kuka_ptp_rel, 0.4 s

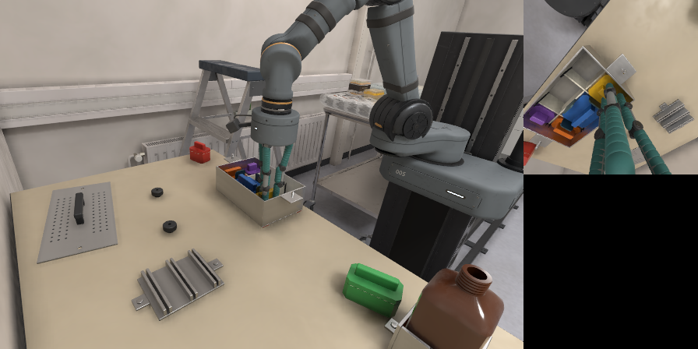R joints 17 12 17 122 -12 48 141, 474 -187 69, 0 0 -100, 2 100 0, 22. Torso joints 656. Base. Camera 876 233 409, -60 -66 -45, -76 64 7

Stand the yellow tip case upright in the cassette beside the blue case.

PTP_REL {A1 -0.12, A2 0.19, A3 0.69, A4 0.37, A5 0.35, A6 -1.25, A7 0.28}
GRIP(0.5)
